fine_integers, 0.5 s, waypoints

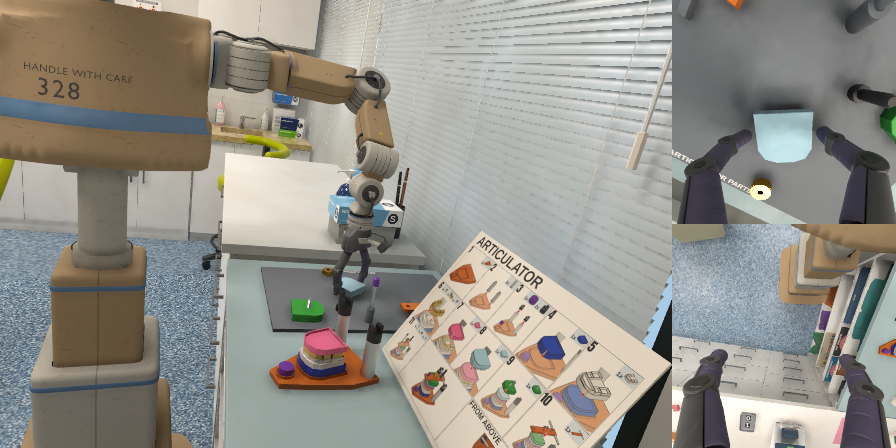R 285 -196 424, 0 0 -100, 0 100 0, 126, tips 0 -74 146, 0 74 147. L 147 549 31, 0 0 -100, 54 -84 0, 75, tips 0 46 146, 0 -46 146. Base. Camera 1106 102 509, -88 36 -30, 33 93 15
28496,-19628,42409,-14,-31392,7,12610,0,-7439,14612,0,7363,14674,14656,54868,3088,30144,8811,-23,7477,0,4583,14589,0,-4554,14618,0,0,0

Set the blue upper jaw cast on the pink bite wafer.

28504,-19610,42408,-15,-31379,9,12610,0,-7436,14613,0,7360,14675,14680,54873,3094,30143,8813,-24,4099,0,2476,14404,0,-1854,14337,-1,5,0
